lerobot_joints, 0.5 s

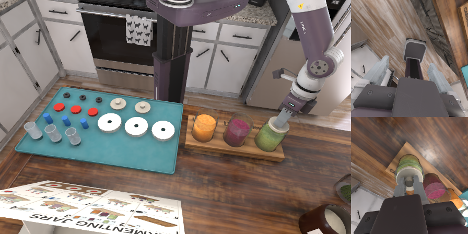R joints -4 64 10 60 0 45 0, 589 -153 158, 1 0 -100, 7 -100 1, 21. L joints -6 11 24 112 0 33 7, 385 153 300, 0 0 -100, 0 -100 0, 94. Torso joints 974. Base. Camera 664 -715 641, -46 45 -76, 63 77 8
{"right_j1.pos": -4.1, "right_j2.pos": 64.3, "right_j3.pos": 9.7, "right_j4.pos": 60.0, "right_j5.pos": -0.4, "right_j6.pos": 45.1, "right_j7.pos": 0.1, "right_grip.pos": 22, "left_j1.pos": -6.5, "left_j2.pos": 10.6, "left_j3.pos": 24.4, "left_j4.pos": 112.2, "left_j5.pos": -0.1, "left_j6.pos": 32.7, "left_j7.pos": 6.5, "left_grip.pos": 100, "t1.pos": 973.5, "forward.pos": 0.0, "left.pos": 0.0, "turn_left.pos": 0.0}

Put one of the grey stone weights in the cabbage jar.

{"right_j1.pos": -4.1, "right_j2.pos": 66.1, "right_j3.pos": 9.8, "right_j4.pos": 58.8, "right_j5.pos": -0.4, "right_j6.pos": 44.3, "right_j7.pos": 0.1, "right_grip.pos": 13, "left_j1.pos": -6.5, "left_j2.pos": 10.6, "left_j3.pos": 24.4, "left_j4.pos": 112.2, "left_j5.pos": -0.1, "left_j6.pos": 32.7, "left_j7.pos": 6.6, "left_grip.pos": 100, "t1.pos": 973.5, "forward.pos": -0.1, "left.pos": -0.1, "turn_left.pos": 0.0}
